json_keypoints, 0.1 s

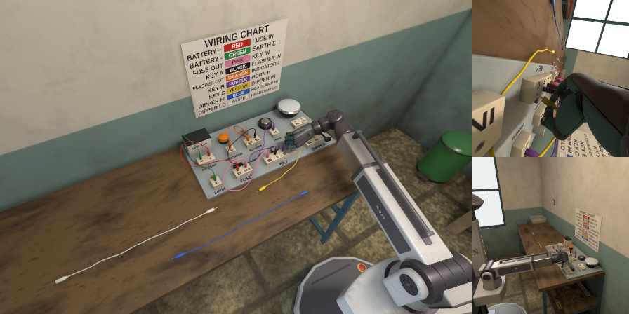R 712 100 65, 69 49 -53, -57 82 3, 0, tips 18 37 104, 19 58 104, 7 32 70, -8 29 64, -17 31 56. Base. Camera 97 568 841, 61 -23 -76, -38 -92 -3
{"arm": {"points": [629.4, 40.8, 128.4, 717.8, 91.7, 64.4, 706.5, 108.2, 65.0], "thumb": [18.5, 36.6, 104.1], "index": [19.1, 58.0, 104.0], "middle": [7.0, 32.3, 69.7], "ring": [-7.7, 29.2, 64.0], "little": [-16.9, 31.0, 56.4]}, "base": [0.0, 0.0, 0.000]}

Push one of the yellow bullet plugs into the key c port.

{"arm": {"points": [626.6, 40.6, 128.9, 716.6, 89.3, 65.6, 705.3, 105.8, 65.3], "thumb": [18.5, 39.6, 102.0], "index": [19.1, 54.0, 102.0], "middle": [7.0, 33.3, 73.7], "ring": [-8.7, 29.2, 65.0], "little": [-15.9, 31.0, 59.4]}, "base": [0.0, 0.1, 0.000]}
